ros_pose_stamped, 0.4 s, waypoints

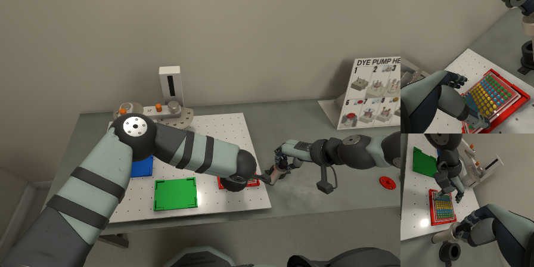R 363 -286 147, 0 0 -100, 80 60 1, 13, tips 13 27 105, 17 53 106, 3 52 105, -10 45 102. L 411 -165 51, 3 -21 -98, -100 2 -3, 81, tips 12 10 103, 18 -89 104, 3 -90 105, -11 -90 102. Base. Head -6 53. Camera 128 -12 651, 60 -6 -80, -11 -99 0
right_pose: {position: {x: 0.3634, y: -0.2860, z: 0.1467}, orientation: {x: 0.450, y: 0.893, z: 0.002, w: 0.001}}
right_gripper: {position: 0.0130}
right_thumb: {thumb_x: 0.0126, thumb_y: 0.0269, thumb_z: 0.1046}
right_index: {index_x: 0.0172, index_y: 0.0527, index_z: 0.1061}
right_middle: {middle_x: 0.0034, middle_y: 0.0522, middle_z: 0.1048}
right_ring: {ring_x: -0.0104, ring_y: 0.0455, ring_z: 0.1024}
left_pose: {position: {x: 0.4109, y: -0.1653, z: 0.0507}, orientation: {x: 0.693, y: -0.713, z: 0.086, w: 0.064}}
left_gripper: {position: 0.0806}
left_thumb: {thumb_x: 0.0123, thumb_y: 0.0102, thumb_z: 0.1030}
left_index: {index_x: 0.0176, index_y: -0.0890, index_z: 0.1042}
left_middle: {middle_x: 0.0032, middle_y: -0.0896, middle_z: 0.1053}
left_ring: {ring_x: -0.0108, ring_y: -0.0900, ring_z: 0.1022}
base: {forward: 0.0000, left: 0.0000, turn_left: 0.000}
head: {pan: -0.105, tilt: 0.924}

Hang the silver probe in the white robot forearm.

right_pose: {position: {x: 0.3755, y: -0.2400, z: 0.2477}, orientation: {x: 0.432, y: 0.902, z: 0.001, w: 0.002}}
right_gripper: {position: 0.0002}
right_thumb: {thumb_x: 0.0161, thumb_y: 0.0509, thumb_z: 0.0946}
right_index: {index_x: 0.0163, index_y: 0.0355, index_z: 0.0991}
right_middle: {middle_x: 0.0040, middle_y: 0.0452, middle_z: 0.1018}
right_ring: {ring_x: -0.0104, ring_y: 0.0454, ring_z: 0.1024}
left_pose: {position: {x: 0.4305, y: -0.0779, z: 0.1138}, orientation: {x: 0.661, y: -0.745, z: 0.073, w: 0.054}}
left_thumb: {thumb_x: 0.0125, thumb_y: 0.0108, thumb_z: 0.1034}
left_index: {index_x: 0.0176, index_y: -0.0891, index_z: 0.1045}
left_middle: {middle_x: 0.0033, middle_y: -0.0900, middle_z: 0.1052}
left_ring: {ring_x: -0.0107, ring_y: -0.0900, ring_z: 0.1023}
base: {forward: -0.0001, left: -0.0001, turn_left: 0.000}
